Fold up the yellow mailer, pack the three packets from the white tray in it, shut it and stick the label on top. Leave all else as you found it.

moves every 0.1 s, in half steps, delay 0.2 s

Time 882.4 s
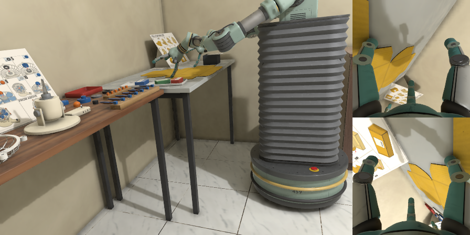C517 R522549770421557524502541409142t500418647i571541646m429541647e640513761 L481549673428557539433459438142t500582647i571459646m429459647e559519587

R581500467 L581500462
R574500468 L573500466
R559500473 L560500472
R545500478 L546500479
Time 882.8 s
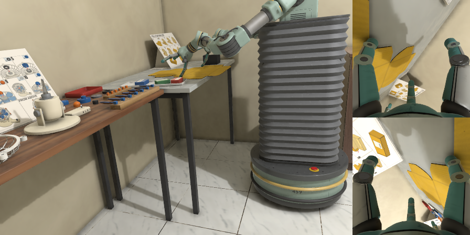C517 R535549765421557524502541409142t500418647i571541646m429541647e652515765 L494549668428557539433459438142t500582647i571459647m429459647e563524579

R528498487 L529500485
L516500491
R506498496
hold
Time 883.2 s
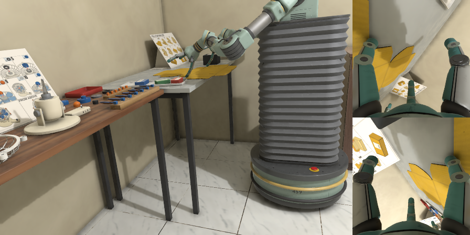C517 R542549762421557524503541409142t500418647i571541646m429541647e656515766 L501549665428557539433459438142t500582647i571459647m429459647e565526575

Li505497497
Ri503502499
R501494498t500506500i496497500m505497500 L501496498t500494500i497501499m505503500
R491484501t500512500i490494500m510494500 L493486502t500488500i490506500m510506500
R495472496502496494500t500511500i490494500m510494500 L484478502502500494500t500489500i489506500m510506500
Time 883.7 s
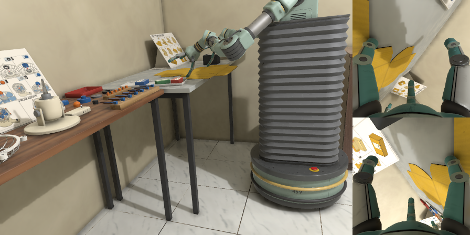C517 R542549762422558523503541409142t500420647i570541647m431540647e656515766 L502549665428558539433459438142t500580647i570460646m431460647e565526575

R527470469510484474500t500509500i490495500m509495500 L478478502510498478500t500491500i489506500m509505500
R565476437517470451500t500506500i490494500m509495500 L479488498518496458500t500494500i490506500m510505500
R585486406521458433500t500505500i496498500m503498500 L484496496523494440500t500495500i490506500m510505500
R580494385521452427500t500505500i497498500m503498500 L493500497525494428500t500495500i490506500m509506500
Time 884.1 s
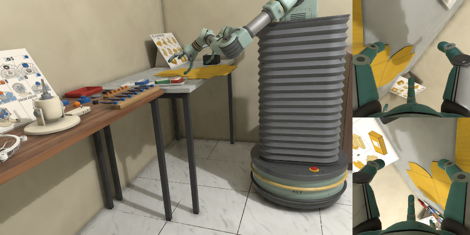C517 R545546758427565521513544411115t500434647i557533647m444533647e655510769 L498547665434563541430468436115t500566647i556468647m444467647e562523576

R561504369520446424500t500499500i494496500m506497500 L503500499525492424500t500493500i490506500m509506500
R541510357516442425500t500495500i500500499m500500499 L510502502522488421500t500492500i490506500m510506500
R528518352509440426500t500503500i499500500m501500500 L516502504514486420500t500492500i496503500m504502500
R521524350504438429500t500510500i489494500m511494500 L518502505507484419500t500492500i496502500m504502500
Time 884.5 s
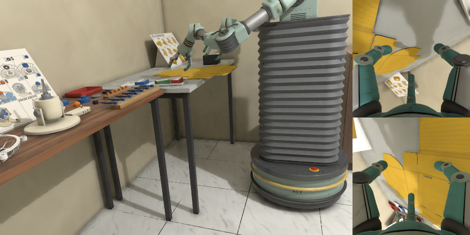C517 R557547739453588513554539426107t500434647i552530647m448530647e643502768 L499549665461578548429507430091t500558647i543475647m455474647e558516578

R516536352498436431500t500502499i499500500m501500500 L519500505503484420500t500491500m503502500
R511548365494440438500t500500499i502501500m498501500 L519500505500482421500t500502500i498501500m502501500
R507562402494456455500 L519500505499484423500t500492499i485509498m516509497
R506568440495474473500t500501500 L518500505499484429500t500496500i499500500m501501500
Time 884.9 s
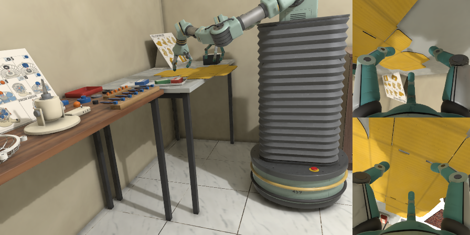C517 R560554715488599503586512451101t500439646i549529647m451529647e622498757 L502550666494587549446539425080t500550647i540477647m459477647e553508586

R506564474 L514498503500490449500t500487498i489506497m512507497
R504550491 L512500502500494472500t500499500i507496501m494496501
R506530496503498510500 L509510504t500502500
R506512496507500520500 L509526505
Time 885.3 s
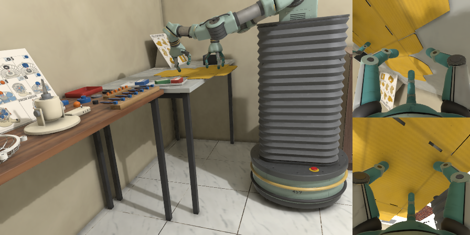C517 R561564707500600500592500461104t500440646i551530647m448530647e617504750 L504550667520585549467553422060t500541646i532481645m468482645e552501598

R510508497513500527500 L508538507m496498500
R510508497513500528500m499500500 L507542509
R507508498509500521500m498500500 L506530507
R504510500506500513500
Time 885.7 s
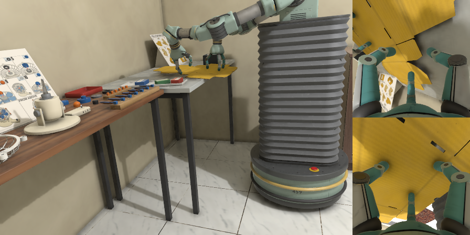C517 R561565707488599505592513462104t500440646i552530646m449530646e620506752 L505556668520585549467553422075t500545646i539477647m461477647e553503601

hold
Rm498500500
L502498501
Rm497500501
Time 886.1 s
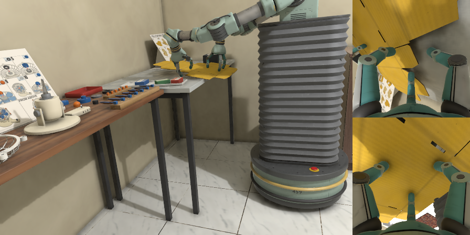C517 R562565707483598507591519463104t500440646i552530646m449530646e621507752 L506558669520585549467553422075t500545646i540477647m460477647e553504601

Rt500501501
hold
Ri501499501 L507496509
L516496530
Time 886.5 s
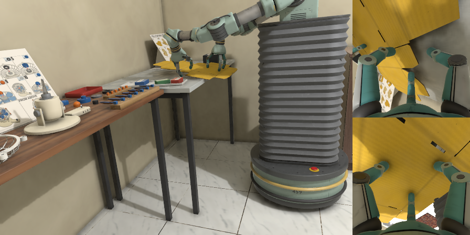C517 R562565707483598507591519463104t500440647i552531646m449530647e621507753 L506558669520585549467553422075t500545646i540477647m460477647e553504602

Rm496500500 L526496550
R502510501 L530496563
L526484555
L521462534
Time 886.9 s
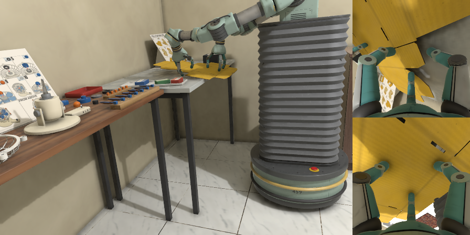C517 R562565707483598507591519463104t500440647i552530647m449530647e621507753 L508558675520585549467553422075t500545646i540477647m460477647e554504605

R500510500498500495500t500500499 L518444520
R497510501495500485500m495501500 L521438523
R495510502491500477500 L520446531t500498500
R495510502489500472500t500501500 L520462544t500498500
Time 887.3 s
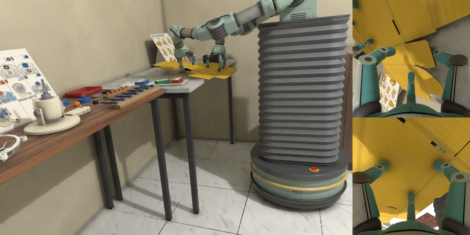C517 R562565707485599506591516462104t500439646i552530647m449530647e621506752 L511551680520585549467553422076t500547647i540477647m460477647e553503606

R497510501490500475500 L520478555
L520492561
R503510499497500492500 L523504564t500498500
R504508500i502498500 L526510566
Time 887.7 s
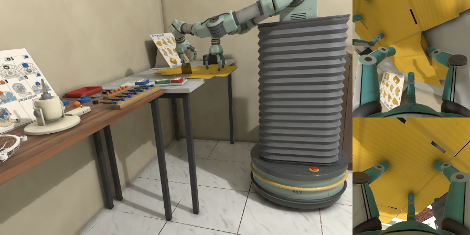C517 R561565707499600501592501462105t500440646i552531647m447530646e617504750 L514547689520585549468553422076t500547647i540477647m460477647e554500611

Rt500501501 L530520567t500498500
Rt500501501 L530532563
L527542553
L521546540
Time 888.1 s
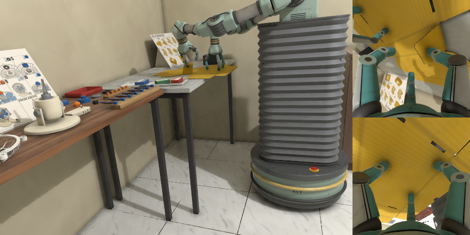C517 R561565707500600500592500462105t500439647i552530647m447530647e617504750 L518550700520585549467553422076t500546647i540477647m460477647e557499622

Rm497501500 L514538525
Rm498501500
L506508502
hold
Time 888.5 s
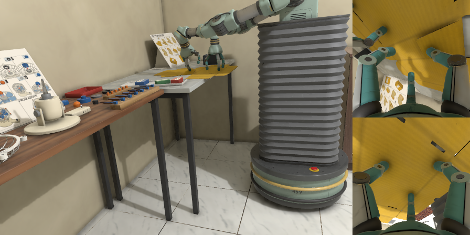C517 R561565707500600500592500462105t500439647i552530647m447530647e616504750 L520557706520585549467553422075t500544647i540477647m460477647e561498630

Lt500501500
Rm498501501
L502486488
Rm499502501 L497468475
L488454459t500502500
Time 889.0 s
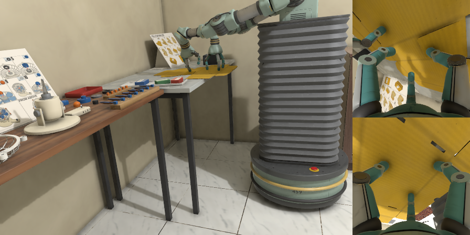C517 R561565707500600500592500462105t500440647i552530647m447530647e617504750 L520557706520585549467553422075t500544647i540477647m460477647e561498630

Rm499502500 L482450446
L478458434
L475466426
L478476434
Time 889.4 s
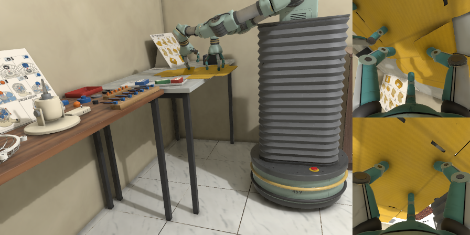C517 R561565707500600499592500462105t500440647i552530647m447530647e617504750 L518551700520585549467553422076t500546646i540477647m460477647e557500621

Rt500501499 L487486456
hold
Rm499502500
Ri501498500m499502499 L503496499
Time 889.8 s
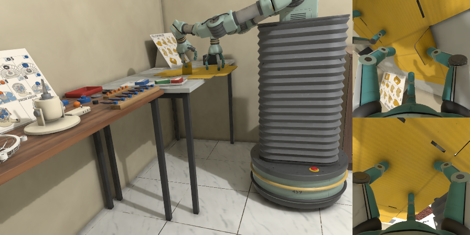C517 R561565707500600500592500462105t500440646i553530647m447530647e617504750 L514547690520585549467553422076t500546646i540477647m460477647e555500613

hold
Rt500501501 L503496499
hold
R504500501 L510484491500502504500e493496485
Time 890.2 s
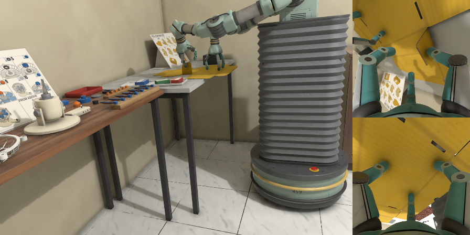C517 R561565707500600500592500462105t500440646i553530646m447530646e617504750 L514547690520585549467553422076t500546646i540477647m460477647e555500614

R504484501i500498501m500502501 L520462480501506509500e488500453
R493476506 L538452463502510518500
R476476512i499500500m501500500 L557462451503514527500
R459482519i499501500m501498500 L573478444502518533500
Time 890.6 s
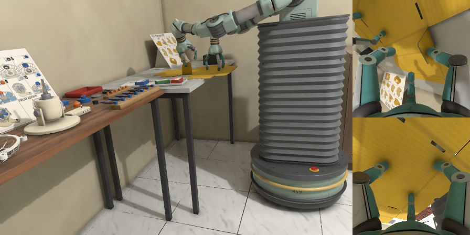C517 R561564707500600500592500462105t500440647i553529647m447532646e616503750 L515544689518585549465552422076t500546646i540477647m460477647e553501607

R446490524t500499500 L580490443504520536500
R431494534500502500500i500501500 L592494439504522540500
R421498538 L602496434502524546500
R428502537 L619504445500528551500
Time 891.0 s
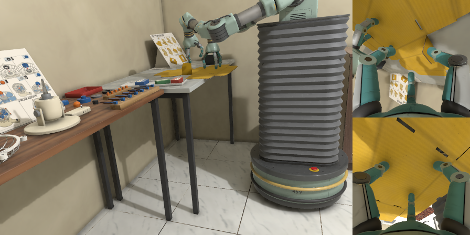C517 R554562710500600500592500462104t500440647i552529647m448531647e613501747 L526541680507587549449545427076t500546646i540477647m460477647e553507588

R448508525 L637516467498532555500e527548451
R471516515 L652528489495534558500e530554490
R489522506 L659534503490534560500t500499500e529556526
R497524503 L657536515487532562500e528554562
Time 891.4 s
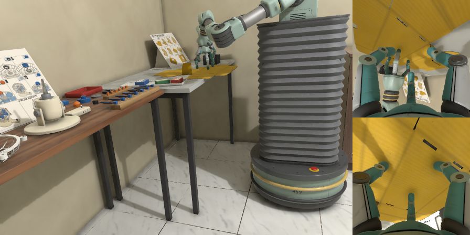C517 R543563716501600500592499461104t500440647i552530647m448530647e608501742 L544542672489586549427526437076t500546646i540477647m460477647e557514577

R502524501 L652538528484530560500e531554598
R502524501 L643542546482530559500e541558629
R504524501 L635544560480528559500e557560648
L598558557484522547500e555552613
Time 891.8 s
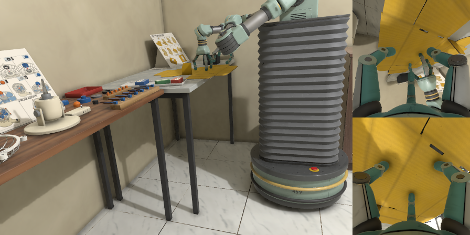C517 R542565716500600500592500461105t500440647i553531646m448531646e607502740 L569549674468583546413494450076t500545647i540477647m460477647e562524590

Rm500497501 L551576541
Ri499498501 L512568519495506513500
L495546507
Rt500499500i499497501m500496501
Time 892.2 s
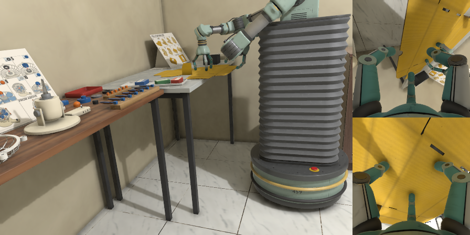C517 R541565717500600500592500461105t500440647i553532646m448532646e607502740 L584559683453577544413468462076t500545647i540477647m460477647e570531603

hold
hold
Rm499495502
Ri499496502
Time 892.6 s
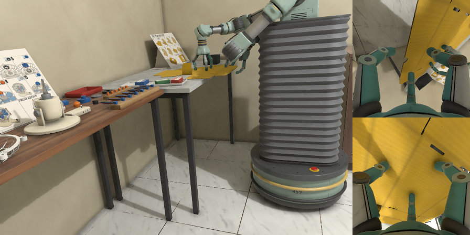C517 R541565717500600500592500461105t500440647i553532646m448532646e607502740 L583563683453576544413467463076t500545647i540477647m460477647e570531602

Rt500498500i498496502m499494502
L499498502
Rm499494501 L497500503
Ri498495501m499494501
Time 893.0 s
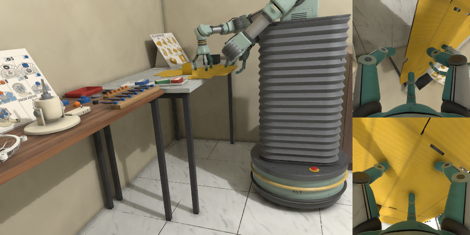C517 R542565717501600499592499461105t500440647i553531646m448531647e607502740 L583563683453576544413468463076t500545647i540477647m460477647e570531602

hold
Rm499494501
hold
Rt500499500m499493501
L498498499
Ri498495501 L480498507
L457496518
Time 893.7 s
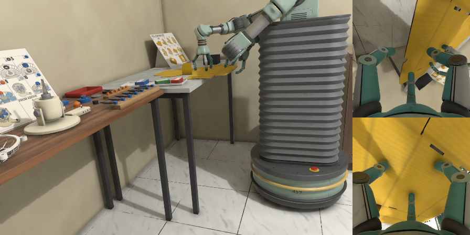C517 R542565716501600499592499461105t500439646i552531646m448531647e607502740 L583563684453576544413468463076t500545647i540477647m460477647e570531603

Ri498494501m499493500 L441486525
L444472524
L457452518
L467436513
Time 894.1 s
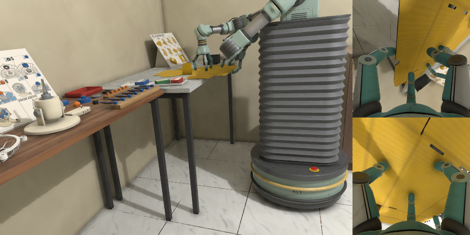C517 R542565716501600499592499461105t500439646i553531646m448530646e607502740 L575562687453576544413468463076t500545647i541476647m460477647e566526603

L465428514i497503499
Rt500501500m500495501 L456428520i494505499
L444438524i491506499
Ri498495502m501496502 L434452528i488508499
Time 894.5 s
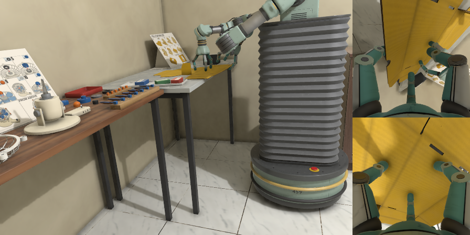C517 R541565716501600500592499461105t500438646i552530646m447528646e607502740 L570552689453577544413468463082t500545647i547472647m460477647e562519605

Rt500502501m501497502 L426470532i486509499
R506524500 L421490534i486510499
Rm501499501 L424508531i486510500
Rt500502500 L432520528
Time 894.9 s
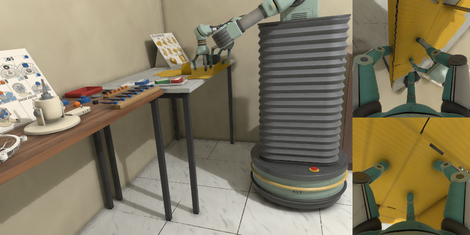C517 R541565716501600499592499461104t500439647i553529647m447527647e607502740 L559546693454577544413468463079t500545646i544475646m460477647e558513605

Rm501500501 L452518520i487509499
Ri497496501 L470512510
Rm501500501 L488506504
Rm501501501 Li497504500
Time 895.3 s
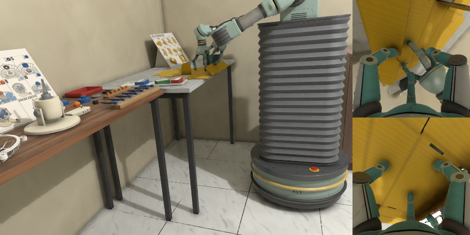C517 R541565716501600499592499461104t500440647i553530647m447528647e607502740 L551549697454577544413468463071t500545646i534480646m460477647e558512605

Li498503501
Ri497497501 L495502502i499503501
Rm501502501 L510494495i500503501
L533484487i501503501
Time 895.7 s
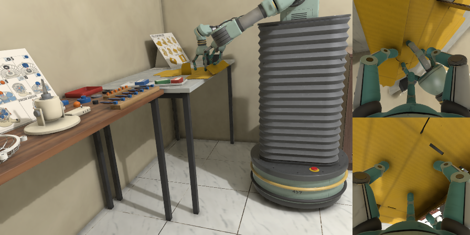C517 R541565716501600499592499461104t500440647i553530647m447528647e607502739 L551549697454577544413469463072t500545646i535479646m460477647e558512605

Rm501503500 L553482478i502502501
L567488470i504500501
L572500468i506498501
Ri496496501m502503501 L574506468i507497501
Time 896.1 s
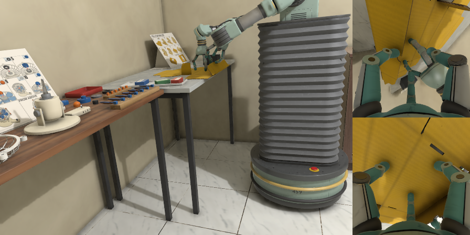C517 R541565716501600500592499461104t500441647i553530647m447529646e607502740 L557546694453577544413468463070t500545646i534482646m460477647e558513605

Rt500499500 L556508476i505498500
L535504488i502498500
Rm502504501 Li500498499
hold
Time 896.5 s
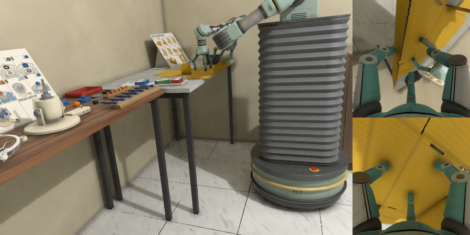C517 R541565716501600500592499461104t500441647i553530646m447529646e607502740 L567547690453576544413468463075t500545646i540479647m460477647e560516605

Rt500498500
hold
Rm502505501
Ri495496501 L501498498501500498500
Rt500498500 L504484478511494483500
L510468452523484462500
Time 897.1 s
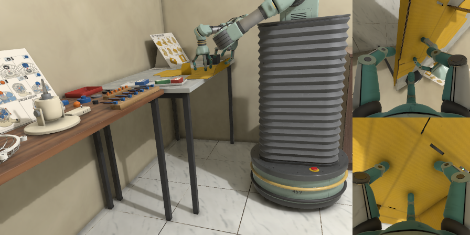C517 R541565716501600500592499460104t500440647i553530646m447529646e607502740 L568548690453576544413468463075t500545646i540477646m460477647e560516606

Ri495495501 L514452428535476443500
Rt500498500m503506501 L516448418540474434500
L509458414540472430500
L498476409536472428500
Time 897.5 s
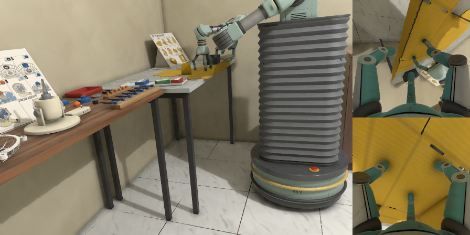C517 R541565717501600499592499460105t500440647i553530646m447529647e607502740 L569543683465579550412492452075t500545646i540477646m460477647e558516591

L489494406530474426500
L481504403525474424500e548508330
L477514408521476422500
Ri494495502 L474524417517476421500
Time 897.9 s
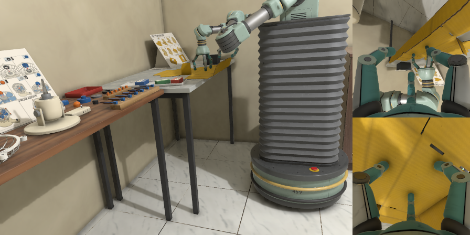C517 R541565717501600499592499460105t500439647i553530646m447529647e607502740 L570539668489577562427536442075t500545646i540477646m460477647e562518564

L470544439515476420500
Rm503507501 L466564461511478421500
Rm503507500 L455568489507482436500
Rt500501500 L447558510504490461500
